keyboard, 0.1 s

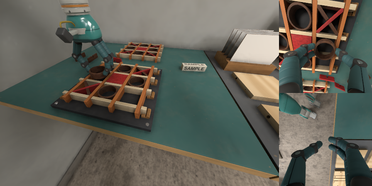R 213 123 1, 0 100 1, 19 -1 98, 15, tips 0 -17 145, 12 15 147, -12 16 146. L -145 164 307, 2 100 1, -98 2 19, 50, tips 0 33 145, 12 -34 146, -12 -34 147. Base. Head 42 42. Camera 1045, 0 67 74, 100 0 0

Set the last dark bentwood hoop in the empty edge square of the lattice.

L> f2 x14
